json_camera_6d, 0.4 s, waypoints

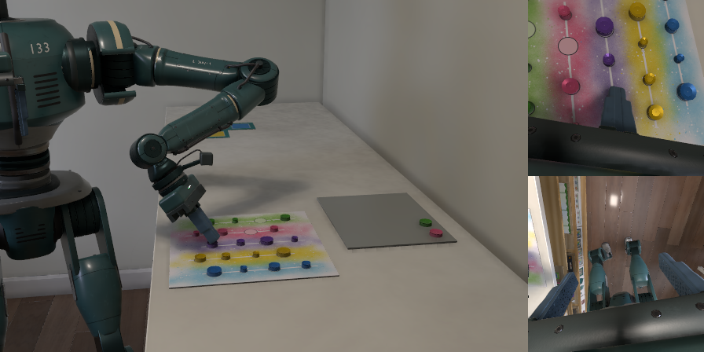R -446 -70 907, 0 95 33, -90 15 -42, 110. L -103 119 1140, 58 80 16, -18 32 -93, 0. Base. Camera 510, 0 -95 -33
{"right": {"position": [-0.446, -0.070, 0.907], "rotation": [0.445, 0.290, -0.848, -0.896, 0.149, -0.419], "gripper": 0.110}, "left": {"position": [-0.103, 0.119, 1.140], "rotation": [0.797, -0.509, -0.325, -0.176, 0.319, -0.931], "gripper": 0.000}, "base": [0.000, 0.000, 0.000]}

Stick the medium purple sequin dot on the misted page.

{"right": {"position": [-0.445, -0.069, 0.907], "rotation": [0.445, 0.291, -0.847, -0.896, 0.148, -0.419], "gripper": 0.110}, "left": {"position": [-0.099, 0.109, 1.139], "rotation": [0.799, -0.506, -0.326, -0.177, 0.319, -0.931], "gripper": 0.000}, "base": [0.000, 0.000, 0.000]}
